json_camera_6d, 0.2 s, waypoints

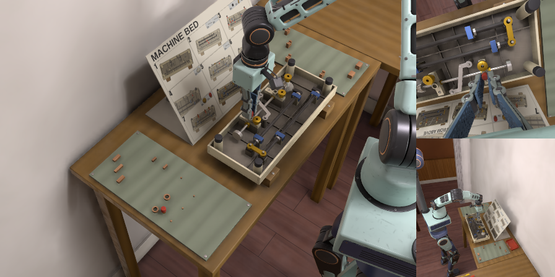R 110 -78 1293, 1 60 80, -61 63 -47, 11. Base. Camera 1093, -1 -61 -79
{"arm": {"position": [0.110, -0.078, 1.293], "rotation": [0.789, 0.487, -0.375, -0.614, 0.631, -0.474], "gripper": 0.011}, "base": [0.000, 0.000, 0.000]}

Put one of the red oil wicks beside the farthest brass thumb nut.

{"arm": {"position": [0.110, -0.075, 1.297], "rotation": [0.789, 0.487, -0.374, -0.614, 0.631, -0.475], "gripper": 0.000}, "base": [0.000, 0.000, 0.000]}
